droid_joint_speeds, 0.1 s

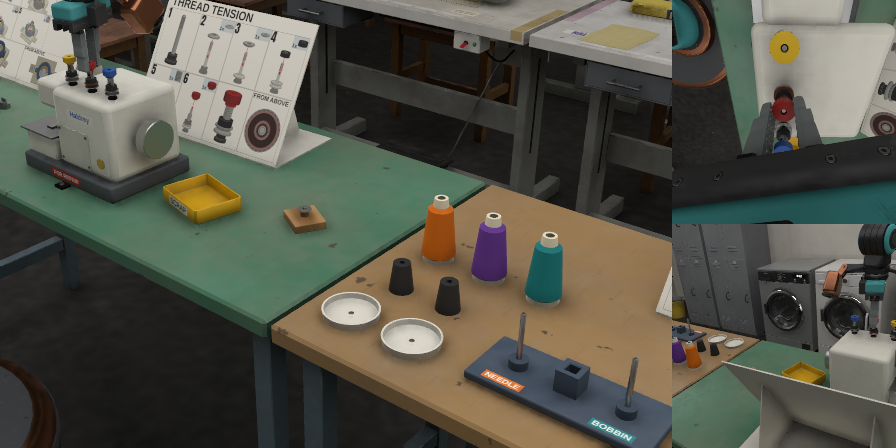R joints 28 -15 105 0 90 65, 454 -209 247, 0 0 -100, 100 -6 0, 22. Camera -930 -1293 819, 81 34 -47, 39 -92 0

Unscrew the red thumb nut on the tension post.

[0.00, 0.00, 0.00, 0.00, 0.00, -2.03, 1.00]
